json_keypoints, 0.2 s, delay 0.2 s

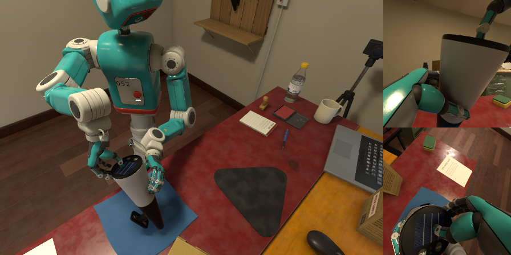R 435 61 252, 0 60 -80, 45 -71 -54, 24, tips 10 13 82, 14 47 83, 2 48 83, -8 53 80, -18 44 72. L 433 116 185, 88 -34 -32, -46 -74 -49, 54, tips 10 4 82, 12 -62 84, 2 -58 84, -8 -55 80, -18 -56 72. Camera 713 232 666, -73 0 -69, -5 100 4
{"right": {"points": [434.9, -11.3, 347.2, 425.4, 77.0, 263.5, 445.4, 45.5, 239.7], "thumb": [9.6, 13.5, 81.7], "index": [14.0, 47.3, 82.7], "middle": [2.3, 47.9, 82.7], "ring": [-7.8, 52.6, 80.4], "little": [-18.1, 44.0, 72.3]}, "left": {"points": [327.4, 156.7, 224.1, 416.1, 88.3, 167.2, 450.5, 143.0, 203.6], "thumb": [9.8, 4.3, 82.3], "index": [12.3, -62.0, 84.0], "middle": [2.3, -57.6, 83.5], "ring": [-8.4, -55.2, 80.3], "little": [-18.1, -56.1, 72.1]}}

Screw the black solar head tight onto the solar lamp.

{"right": {"points": [434.8, -9.3, 345.4, 429.4, 72.2, 256.5, 441.3, 53.4, 242.5], "thumb": [11.5, 33.9, 75.6], "index": [13.0, 33.3, 78.7], "middle": [2.6, 38.1, 80.9], "ring": [-7.7, 48.7, 79.4], "little": [-18.1, 39.8, 72.3]}, "left": {"points": [326.9, 155.7, 225.4, 419.1, 93.1, 172.2, 446.5, 136.2, 201.3], "thumb": [8.8, -14.7, 84.3], "index": [14.3, -54.0, 85.0], "middle": [3.6, -47.5, 81.6], "ring": [-8.2, -53.6, 80.3], "little": [-18.3, -56.9, 72.2]}}
